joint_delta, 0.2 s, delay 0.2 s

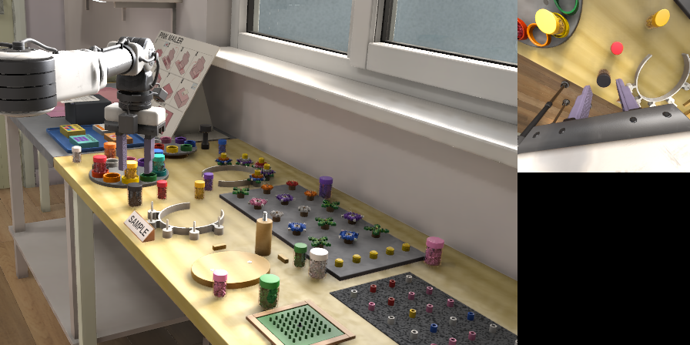R joints 87 91 -90 115 92 -89 3, 631 -215 86, 0 1 -100, 42 -91 -1, 44. Torso joints 574. Base. Camera -212 -1168 488, 76 57 -31, 62 -79 5

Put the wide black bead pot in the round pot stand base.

R500493477500483517500500 T501
